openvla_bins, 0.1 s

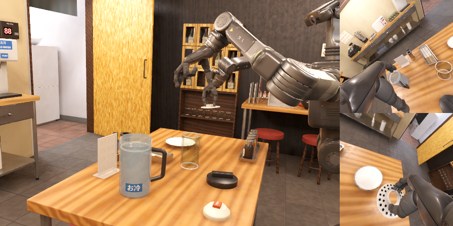R 218 -50 1533, 3 99 10, -63 -6 78, 38, tips 15 20 124, 24 73 126, 6 73 125, -10 42 56, -22 41 51. L 86 -100 1000, -4 98 19, 94 10 -32, 96, tips 15 12 123, 23 -106 124, 6 -106 125, -10 -40 66, -21 -39 60. Base. Camera 483, 4 -98 -20

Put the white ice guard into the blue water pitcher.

128 128 128 128 128 128 63 128 128 128 128 128 128 128 128 128 128 128 128 128 128 128 128 128 128 128 128 128 255 128 128 128 128 128 128 128 128 128 128 128 128 128 128 128 128 128 129
